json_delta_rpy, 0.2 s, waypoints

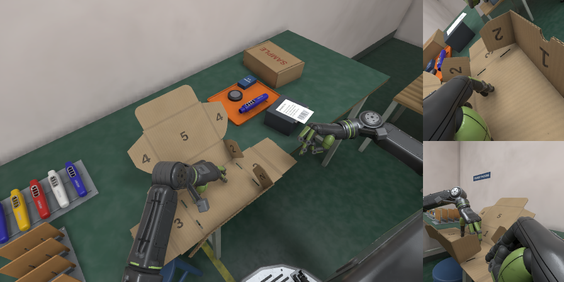R 374 -215 839, -10 81 -58, 67 49 56, 0, tips 21 44 80, 17 48 124, 6 43 74, -10 40 66, -22 38 59. L 451 76 765, 6 -2 -100, -18 98 -3, 96, tips 15 11 123, 24 -106 124, 6 -107 125, -10 -40 66, -22 -39 59. Base. Camera 117 237 1445, 56 -30 -77, -50 -87 -3

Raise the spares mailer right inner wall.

{"right": {"position": {"x": -10.4, "y": -22.7, "z": -13.4}, "rotation": {"roll": 2.4, "pitch": 13.4, "yaw": -9.0}, "thumb": {"thumb_x": 0.7, "thumb_y": -0.4, "thumb_z": 0.1}, "index": {"index_x": -0.5, "index_y": 0.4, "index_z": 0.4}, "middle": {"middle_x": 0.0, "middle_y": 0.8, "middle_z": -0.2}, "ring": {"ring_x": -0.1, "ring_y": 0.2, "ring_z": 0.1}, "little": {"little_x": 0.0, "little_y": -0.1, "little_z": 0.7}}, "left": {"position": {"x": -2.8, "y": 1.0, "z": -7.3}, "rotation": {"roll": 1.2, "pitch": 0.7, "yaw": -0.1}, "thumb": {"thumb_x": 0.6, "thumb_y": -2.6, "thumb_z": 1.6}, "index": {"index_x": 0.1, "index_y": -0.8, "index_z": -0.5}, "middle": {"middle_x": 0.2, "middle_y": 3.3, "middle_z": 1.4}, "ring": {"ring_x": 0.0, "ring_y": -0.1, "ring_z": -0.1}, "little": {"little_x": 0.2, "little_y": 0.0, "little_z": -0.1}}}
